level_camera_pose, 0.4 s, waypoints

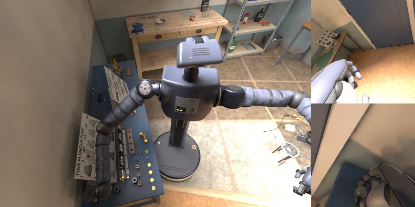R -387 1007 120, 0 100 0, -100 0 1, 19, tips 15 30 124, 23 64 125, 6 64 125, -10 42 56, -22 42 51. L 553 706 135, 0 100 0, 61 0 79, 23, tips 17 -21 106, 16 -73 108, 6 -44 74, -10 -40 66, -21 -39 60. Base. Camera 1860, -3 77 63, 100 4 0
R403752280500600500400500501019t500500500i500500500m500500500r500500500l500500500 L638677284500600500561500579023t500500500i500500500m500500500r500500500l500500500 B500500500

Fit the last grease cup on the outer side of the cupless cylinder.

R418738275500600500400500490004t500510497i500495498m500494498l501499501 L638677284500600500561500579024t499501501
